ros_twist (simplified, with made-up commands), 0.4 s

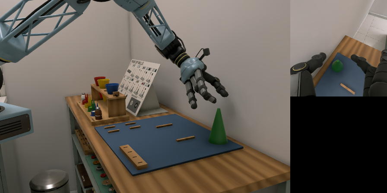R 669 -526 189, -1 -76 -65, -100 3 -1, 77, tips 0 -51 176, 30 124 157, 0 49 178, -30 124 157. Base. Camera -261 -901 411, 78 59 -22, 60 -80 -4

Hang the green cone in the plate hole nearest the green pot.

twist: {linear: {x: 0.004, y: -0.005, z: -0.013}, angular: {x: -0.01, y: 0.00, z: 0.01}}
gripper: {position: 0.078}
thumb: {thumb_x: 0.000, thumb_y: 0.000, thumb_z: 0.000}
index: {index_x: 0.000, index_y: 0.000, index_z: 0.000}
middle: {middle_x: 0.000, middle_y: 0.000, middle_z: 0.000}
ring: {ring_x: 0.000, ring_y: 0.000, ring_z: 0.000}
cmd_vel: {linear: {x: 0.000, y: 0.000}, angular: {z: 0.000}}
